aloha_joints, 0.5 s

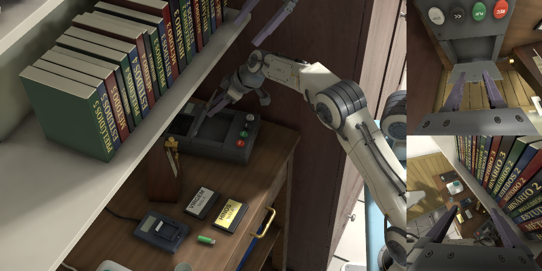R joints 14 -10 84 37 72 131, 672 -139 505, 63 44 -64, 57 -82 0, 80. L joints -49 49 63 -36 43 61, 793 -256 136, 61 -9 -79, 15 99 0, 38. Torso joints 718. Camera 545 859 1257, 17 -66 -74, -98 -17 -8
[-0.854, 0.862, 1.094, -0.621, 0.754, 1.069, 0.48, 0.246, -0.177, 1.468, 0.653, 1.262, 2.280, 1.00, 0.718]

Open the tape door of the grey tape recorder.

[-0.818, 0.956, 0.873, -0.539, 0.841, 0.935, 0.48, 0.246, -0.177, 1.468, 0.653, 1.262, 2.280, 1.00, 0.718]
